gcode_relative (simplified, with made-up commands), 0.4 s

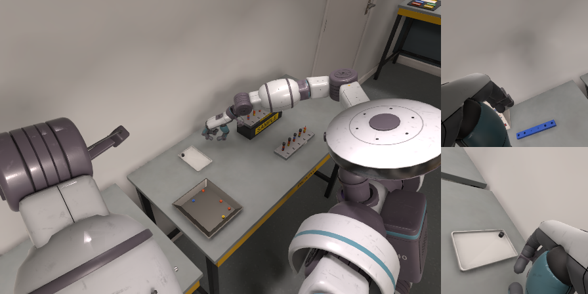R 777 -305 78, 8 4 -100, 87 49 9, 7, tips 24 39 134, 26 77 136, 9 54 92. L 502 515 675, 0 0 -100, -100 0 0, 119, tips 21 14 152, 30 -130 154, 6 -130 154. Base. Camera 99 610 1130, 41 -59 -70, -83 -56 -2

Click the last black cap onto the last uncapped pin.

T1 G91 G1 X65.5 Y63.5 Z-14.9 A0.3 B-0.1 C10.6 S6.5
